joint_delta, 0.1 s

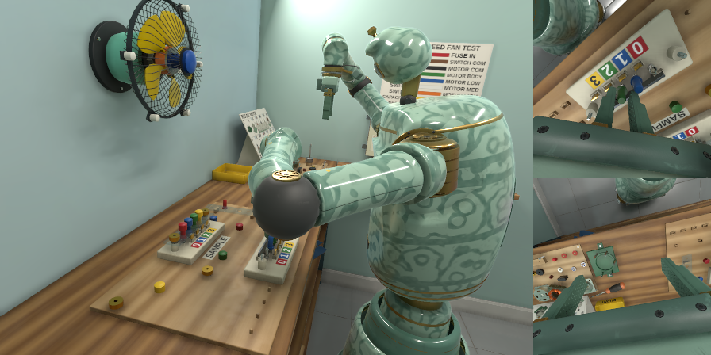R joints 148 60 -86 125 -101 141 -161, 333 -250 322, 0 0 -100, 0 100 0, 110. L joints 96 52 -83 134 124 -115 69, 396 188 72, 1 0 -100, 77 64 1, 20. Torso joints 212. Base. Camera 250 873 426, 23 -93 -30, -96 -26 6

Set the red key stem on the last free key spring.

L503499500501504499502506 B500500500
